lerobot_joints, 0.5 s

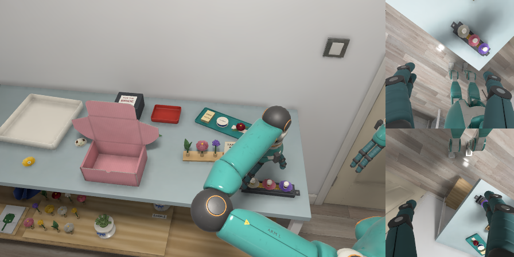R joints -5 145 50 125 136 -71 -29, 331 -169 248, 0 0 -100, 0 100 0, 126, tips 0 -75 146, 12 74 147, -12 74 147. L joints 115 73 -69 112 -70 97 -23, 437 184 242, 0 0 -100, 0 -100 0, 126, tips 0 75 145, 12 -74 147, -12 -74 147. Torso joints 426. Base. Camera -26 642 1068, 64 -30 -71, -43 -90 0
{"right_j1.pos": -5.3, "right_j2.pos": 144.8, "right_j3.pos": 49.8, "right_j4.pos": 124.7, "right_j5.pos": 135.6, "right_j6.pos": -70.5, "right_j7.pos": -28.8, "right_grip.pos": 100, "right_thumb_x.pos": 0.0, "right_thumb_y.pos": -74.9, "right_thumb_z.pos": 145.6, "right_index_x.pos": 11.5, "right_index_y.pos": 73.6, "right_index_z.pos": 146.7, "right_middle_x.pos": -11.5, "right_middle_y.pos": 73.6, "right_middle_z.pos": 146.7, "left_j1.pos": 115.1, "left_j2.pos": 72.8, "left_j3.pos": -68.9, "left_j4.pos": 112.2, "left_j5.pos": -70.2, "left_j6.pos": 97.3, "left_j7.pos": -22.6, "left_grip.pos": 100, "left_thumb_x.pos": 0.0, "left_thumb_y.pos": 75.1, "left_thumb_z.pos": 145.4, "left_index_x.pos": 11.5, "left_index_y.pos": -74.0, "left_index_z.pos": 146.6, "left_middle_x.pos": -11.5, "left_middle_y.pos": -74.0, "left_middle_z.pos": 146.6, "t1.pos": 426.4, "forward.pos": 0.0, "left.pos": 0.0, "turn_left.pos": 0.0}

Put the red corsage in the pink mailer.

{"right_j1.pos": -5.2, "right_j2.pos": 144.8, "right_j3.pos": 49.8, "right_j4.pos": 124.7, "right_j5.pos": 135.6, "right_j6.pos": -70.6, "right_j7.pos": -28.8, "right_grip.pos": 100, "right_thumb_x.pos": 0.0, "right_thumb_y.pos": -74.9, "right_thumb_z.pos": 145.6, "right_index_x.pos": 11.5, "right_index_y.pos": 73.6, "right_index_z.pos": 146.7, "right_middle_x.pos": -11.5, "right_middle_y.pos": 73.6, "right_middle_z.pos": 146.8, "left_j1.pos": 115.1, "left_j2.pos": 72.8, "left_j3.pos": -68.9, "left_j4.pos": 112.3, "left_j5.pos": -70.2, "left_j6.pos": 97.3, "left_j7.pos": -22.5, "left_grip.pos": 100, "left_thumb_x.pos": 0.0, "left_thumb_y.pos": 75.1, "left_thumb_z.pos": 145.4, "left_index_x.pos": 11.5, "left_index_y.pos": -74.0, "left_index_z.pos": 146.6, "left_middle_x.pos": -11.5, "left_middle_y.pos": -74.0, "left_middle_z.pos": 146.6, "t1.pos": 426.5, "forward.pos": -9.8, "left.pos": 58.1, "turn_left.pos": -6.7}
